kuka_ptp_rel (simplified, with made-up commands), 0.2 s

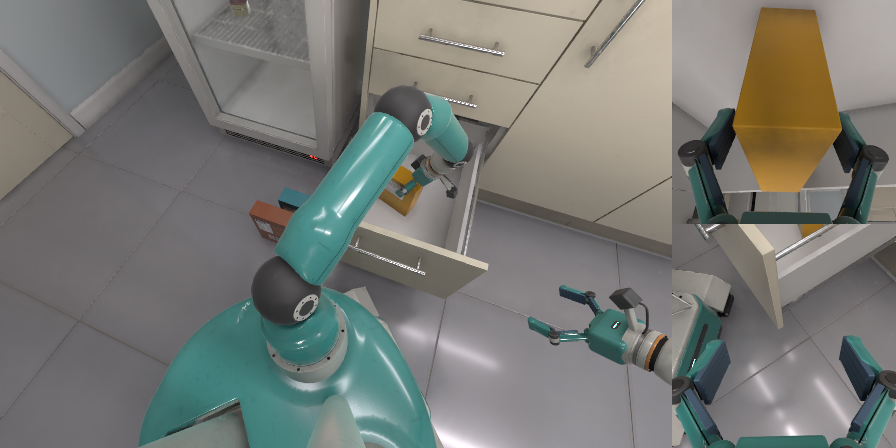R joints -3 51 85 33 58 62, 527 -3 454, -17 72 -67, 98 22 -1, 96. L joints 21 54 80 -54 54 132, 509 454 307, -16 35 -93, -91 -42 0, 82. Torso joints 77. Camera 86 59 1034, 19 43 -88, 92 -40 0

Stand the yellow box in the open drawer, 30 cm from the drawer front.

L: PTP_REL {A1 -2.89, A2 3.81, A3 -2.44, A4 -5.76, A5 6.88, A6 5.88}
